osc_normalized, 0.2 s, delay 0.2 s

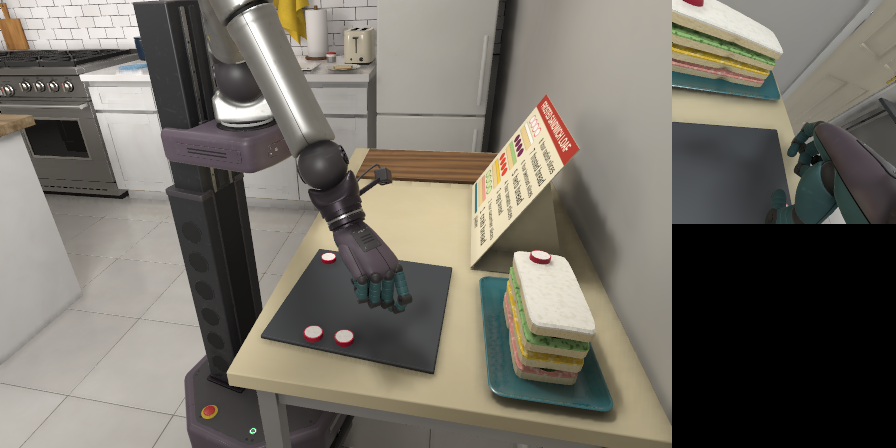R 482 -272 73, 0 0 -100, 89 -46 0, 27, tips 16 17 106, 16 76 107, 6 43 74, -10 40 66, -21 39 60. Base. Camera 683 -800 522, -40 78 -47, 90 44 -4

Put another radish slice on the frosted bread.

[-0.058, -0.047, -0.064, 0.003, -0.001, -0.031, 0.44, 0.000, 0.000, 0.000, 0.000, 0.000, 0.000, 0.000, 0.000, 0.000, 0.000, 0.000, 0.000, 0.000, 0.000, 0.000, 0.000, 0.000, 0.000]
